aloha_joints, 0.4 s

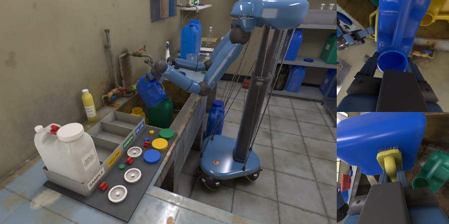R joints -17 26 78 46 -75 -10, 614 104 441, 20 79 -58, 52 -59 -62, 24. L joints 27 25 103 52 -102 146, 608 289 555, 53 -60 -61, 60 77 -24, 76. Torso joints 706. Base. Camera 139 1404 1039, 25 -81 -53, -96 -29 -1
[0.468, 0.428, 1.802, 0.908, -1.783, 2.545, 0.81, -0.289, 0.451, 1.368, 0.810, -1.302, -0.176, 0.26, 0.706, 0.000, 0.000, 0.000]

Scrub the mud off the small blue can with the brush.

[0.472, 0.431, 1.796, 0.919, -1.782, 2.544, 0.70, -0.142, 0.438, 1.441, 0.857, -1.447, -0.226, 0.15, 0.707, 0.000, 0.000, 0.000]
